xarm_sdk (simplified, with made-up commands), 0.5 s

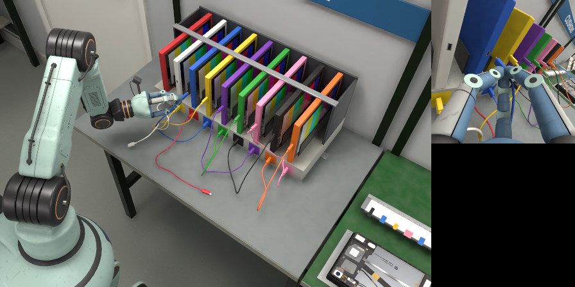R 532 71 159, 80 -61 2, -61 -80 -2, 0, tips 0 -6 149, 6 4 149, -6 4 149. Base. Camera -179 -655 1205, 48 38 -79, 61 -79 -1
arm.set_servo_cartesian([532.3, 70.7, 158.8, -54.6, -88.4, -162.7])
arm.set_gripper_position(0)
arm.move_thumb(0.0, -5.5, 148.5)
arm.move_index(5.9, 4.4, 148.7)
arm.move_middle(-5.5, 4.3, 148.9)
base.move(0.0, 0.0, 0.0)

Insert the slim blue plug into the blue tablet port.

arm.set_servo_cartesian([540.4, 70.8, 155.4, -57.0, -88.4, -160.2])
arm.move_thumb(0.0, 4.9, 143.4)
arm.move_index(-5.5, -3.1, 142.0)
arm.move_middle(6.0, -3.0, 142.2)
base.move(-0.1, 0.0, 0.0)
